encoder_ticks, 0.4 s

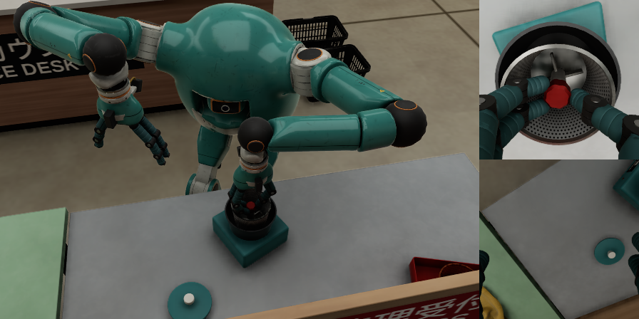R joints 154 59 -88 89 123 -100 -25, 492 -92 1030, 0 0 -100, 0 100 0, 126, tips 0 -75 146, 12 74 147, -12 74 147. L joints 126 75 -79 123 -76 87 -162, 439 162 852, 1 -1 -100, -54 84 -1, 17, tips 0 18 145, 12 -17 146, -12 -16 146. Torso joints 309. Base. Camera 1041 297 1696, -65 -18 -74, -26 96 0
3799,2714,1044,3063,3443,914,1759,126,0,-75,146,12,74,147,-12,74,147,3484,2905,1152,3443,1187,3036,207,17,0,18,145,12,-17,146,-12,-16,146,309,0,0,2048

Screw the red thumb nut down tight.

3799,2714,1043,3063,3443,914,1759,126,0,-75,146,12,74,147,-12,74,147,3491,2905,1149,3445,1188,3037,470,23,0,21,145,12,-20,146,-12,-19,146,309,0,0,2048
